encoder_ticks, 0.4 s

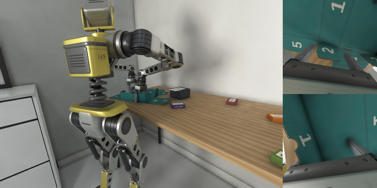R joints 72 21 -102 96 72 -64 -7, 390 -8 16, 1 17 -99, 100 -8 0, 109. L joints 70 22 -84 62 75 -80 -53, 545 149 44, 0 0 -100, -100 5 0, 100. Torso joints 426. Base. Camera -520 -507 326, 85 46 -25, 46 -89 -6
2864,2286,891,3135,2868,1314,1972,109,2848,2299,1095,2749,2898,1133,1442,100,426,0,0,2048

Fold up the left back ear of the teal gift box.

2852,2280,891,3105,2896,1319,1937,110,2847,2324,1099,2803,2905,1108,1467,100,425,0,0,2048
